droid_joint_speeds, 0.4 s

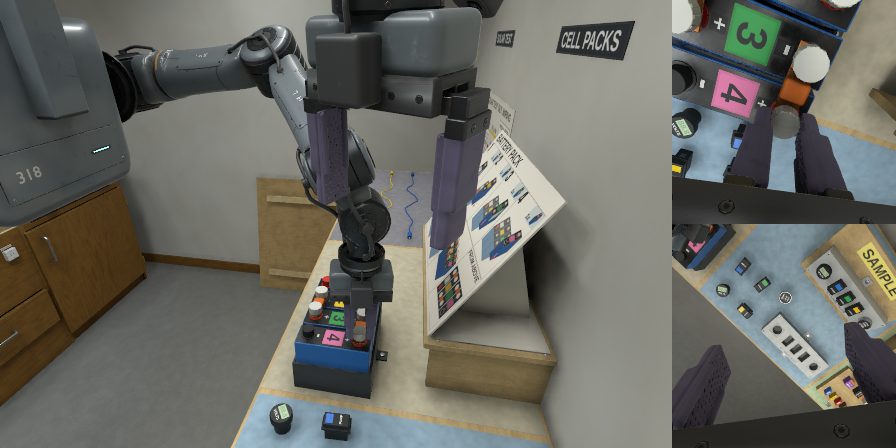R joints 133 12 -138 60 -80 56 -112, 604 -218 453, 2 6 -100, 85 -53 -1, 94. L joints 100 -5 -126 65 -60 24 83, 559 -8 132, 0 -1 -100, 98 17 -1, 22. Torso joints 770. Base. Camera 621 -468 563, -19 87 -45, 98 20 -2

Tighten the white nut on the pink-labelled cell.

[-0.01, 0.02, 0.02, 0.02, 0.01, -0.03, 0.02, 0.00, 0.10, -0.08, -0.25, 0.06, 0.27, 0.15, -2.06, 0.83, 0.010, 0.000, 0.000, 0.000]
